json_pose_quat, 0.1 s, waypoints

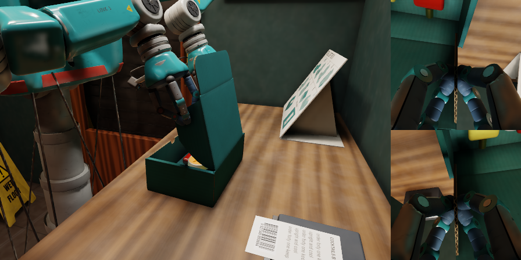R 470 -95 176, 46 -3 -88, 73 58 36, 2, tips 0 -7 121, 8 0 121, 0 8 121, -7 0 122. L 472 108 179, 47 2 -88, -71 60 -37, 2, tips 0 8 122, 8 0 121, 0 -8 121, -8 0 121. Base. Camera 676 -546 340, -36 87 -35, 92 38 1
{"right": {"position": [0.470, -0.095, 0.176], "rotation": [0.220, 0.447, 0.862, 0.094], "gripper": 0.002, "thumb": [0.000, -0.007, 0.121], "index": [0.008, 0.000, 0.121], "middle": [0.000, 0.008, 0.121], "ring": [-0.007, 0.000, 0.122]}, "left": {"position": [0.472, 0.108, 0.179], "rotation": [0.222, -0.437, 0.866, -0.099], "gripper": 0.002, "thumb": [0.000, 0.008, 0.122], "index": [0.008, 0.000, 0.121], "middle": [0.000, -0.008, 0.121], "ring": [-0.008, 0.000, 0.121]}, "base": [0.000, 0.000, 0.000]}

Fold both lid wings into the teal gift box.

{"right": {"position": [0.469, -0.095, 0.175], "rotation": [0.220, 0.444, 0.864, 0.092], "gripper": 0.000, "thumb": [0.000, 0.005, 0.112], "index": [-0.012, -0.001, 0.107], "middle": [-0.001, -0.012, 0.107], "ring": [0.016, -0.001, 0.106]}, "left": {"position": [0.471, 0.107, 0.177], "rotation": [0.228, -0.436, 0.864, -0.104], "gripper": 0.000, "thumb": [0.000, -0.007, 0.112], "index": [-0.010, 0.001, 0.109], "middle": [0.000, 0.013, 0.106], "ring": [0.011, 0.001, 0.108]}}
